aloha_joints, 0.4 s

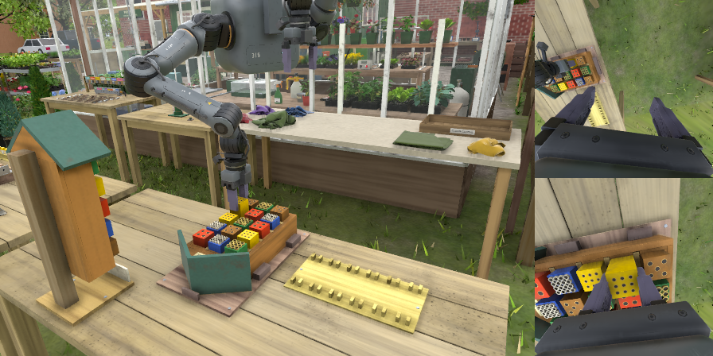R joints 54 61 -86 103 -65 -22 102, 375 -336 136, 0 0 -100, -42 91 0, 43. L joints 143 4 -109 117 -50 40 -152, 318 -40 527, 0 0 -100, 0 100 0, 94. Torso joints 736. Base. Camera 1340 -817 657, -79 48 -38, 54 84 -5
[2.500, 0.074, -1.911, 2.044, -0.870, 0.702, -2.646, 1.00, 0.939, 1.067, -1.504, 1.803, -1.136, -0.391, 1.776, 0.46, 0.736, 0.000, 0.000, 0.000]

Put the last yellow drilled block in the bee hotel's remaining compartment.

[2.500, 0.074, -1.911, 2.044, -0.870, 0.702, -2.646, 1.00, 0.901, 1.040, -1.516, 1.746, -1.079, -0.404, 1.732, 0.36, 0.736, 0.000, 0.000, 0.000]
